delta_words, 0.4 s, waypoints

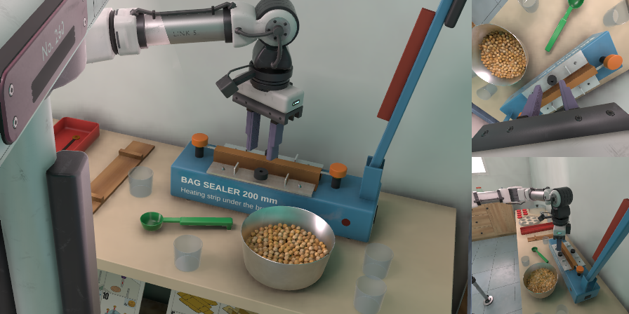R 83 566 962, 0 100 0, -75 0 67, 34. Base. Camera 710, 3 52 85, 100 -7 0

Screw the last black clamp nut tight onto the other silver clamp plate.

R left 5 up 58 near 15 ccw 4 open 47 B500500500
